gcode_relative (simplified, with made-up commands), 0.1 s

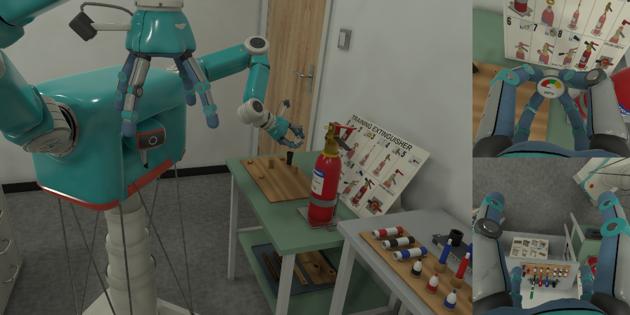R 421 -370 538, 0 0 -100, 0 100 0, 126, tips 0 -73 123, 72 0 123, 0 72 123, -72 0 123. L 450 397 230, 65 54 -53, 68 -12 72, 30, tips 0 21 122, 22 0 122, 0 -22 122, -21 0 122. Base. Camera 682 -753 683, -34 84 -42, 92 39 4

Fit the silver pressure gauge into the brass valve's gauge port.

T2 G91 G1 X7.9 Y-19.2 Z7.6 A2.5 B-3.2 C-0.1 S15.1
